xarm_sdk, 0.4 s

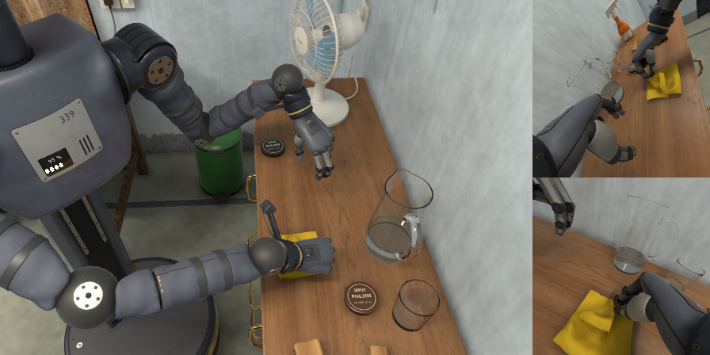R 480 307 34, -23 34 -91, 64 76 12, 0, tips 13 39 126, 26 48 125, 7 54 128, -11 43 56, -22 42 51. L 350 450 132, 2 7 -100, -98 18 -1, 60, tips 15 -9 124, 24 -84 125, 6 -84 125, -10 -40 66, -21 -39 60. Camera 744 -152 859, -45 50 -74, 74 67 0
right.set_servo_cartesian([479.6, 307.0, 34.3, 172.4, -23.1, 142.9])
right.set_gripper_position(0)
right.move_thumb(12.8, 39.4, 126.2)
right.move_index(25.5, 48.5, 125.1)
right.move_middle(7.1, 53.5, 128.0)
right.move_ring(-10.5, 42.6, 55.7)
right.move_little(-22.0, 41.6, 51.0)
left.set_servo_cartesian([350.0, 449.6, 131.9, -179.6, 4.1, -100.3])
left.set_gripper_position(532)
left.move_thumb(14.9, -9.1, 124.3)
left.move_index(23.9, -84.1, 125.1)
left.move_middle(6.4, -84.2, 125.1)
left.move_ring(-10.0, -40.2, 66.2)
left.move_little(-21.5, -39.3, 59.7)

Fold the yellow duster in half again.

right.set_servo_cartesian([481.2, 307.6, 27.9, 171.3, -23.8, 143.6])
right.move_thumb(15.7, 58.4, 120.3)
right.move_index(22.1, 40.8, 122.9)
right.move_middle(6.0, 42.7, 122.6)
right.move_ring(-10.7, 42.9, 55.3)
right.move_little(-21.4, 41.0, 51.7)
left.set_servo_cartesian([350.1, 449.4, 132.0, -179.6, 4.1, -100.3])
left.set_gripper_position(530)
left.move_thumb(15.0, -9.0, 124.0)
left.move_index(23.9, -84.8, 125.1)
left.move_middle(6.4, -84.3, 125.1)
left.move_ring(-10.1, -40.7, 66.0)
left.move_little(-21.3, -39.3, 59.9)
